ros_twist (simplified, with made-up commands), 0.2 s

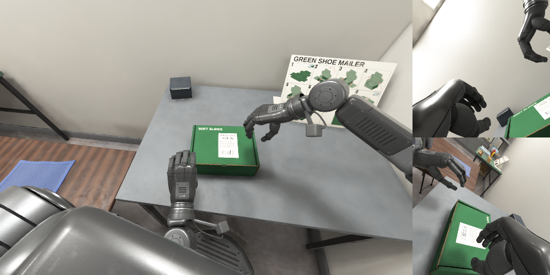R 446 -10 195, 0 6 -100, 1 100 6, 28, tips 15 25 124, 22 69 125, 4 69 125, -12 69 121, -27 71 109. L 300 165 170, 83 31 -47, -44 -16 -88, 19, tips 15 -30 124, 21 -64 125, 4 -64 126, -12 -64 121, -28 -66 109. Base. Head 20 51. Camera 72 26 624, 57 22 -79, 35 -94 -1

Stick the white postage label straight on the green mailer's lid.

right_twist: {linear: {x: 0.006, y: -0.015, z: 0.015}, angular: {x: 0.02, y: -0.01, z: -0.04}}
right_gripper: {position: 0.028}
right_thumb: {thumb_x: 0.000, thumb_y: 0.000, thumb_z: 0.000}
right_index: {index_x: 0.000, index_y: 0.000, index_z: 0.000}
right_middle: {middle_x: 0.000, middle_y: 0.000, middle_z: 0.000}
right_ring: {ring_x: 0.000, ring_y: 0.000, ring_z: 0.000}
right_little: {little_x: 0.000, little_y: 0.000, little_z: 0.000}
left_twist: {linear: {x: -0.001, y: -0.002, z: 0.001}, angular: {x: 0.00, y: 0.00, z: 0.00}}
left_gripper: {position: 0.018}
left_thumb: {thumb_x: 0.000, thumb_y: 0.000, thumb_z: 0.000}
left_index: {index_x: 0.000, index_y: 0.000, index_z: 0.000}
left_middle: {middle_x: 0.000, middle_y: 0.000, middle_z: 0.000}
left_ring: {ring_x: 0.000, ring_y: 0.000, ring_z: 0.000}
left_little: {little_x: 0.000, little_y: 0.000, little_z: 0.000}
cmd_vel: {linear: {x: 0.000, y: 0.000}, angular: {z: 0.00}}
head: {pan: 0.00, tilt: 0.00}
